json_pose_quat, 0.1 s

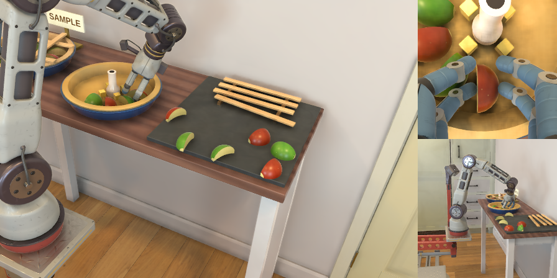R 733 -53 44, -1 44 -90, 97 24 11, 22, tips 19 -20 146, 18 18 145, -18 21 146, -18 -21 146. Base. Camera -177 -669 683, 75 30 -60, 42 -91 7
{"arm": {"position": [0.733, -0.053, 0.044], "rotation": [0.140, -0.591, -0.774, -0.179], "gripper": 0.022, "thumb": [0.019, -0.020, 0.146], "index": [0.018, 0.018, 0.145], "middle": [-0.018, 0.021, 0.146], "ring": [-0.018, -0.021, 0.146]}, "base": [0.000, 0.000, 0.000]}

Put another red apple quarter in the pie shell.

{"arm": {"position": [0.733, -0.053, 0.043], "rotation": [0.139, -0.591, -0.774, -0.180], "gripper": 0.033, "thumb": [0.019, -0.025, 0.147], "index": [0.018, 0.025, 0.147], "middle": [-0.018, 0.025, 0.147], "ring": [-0.018, -0.025, 0.147]}}
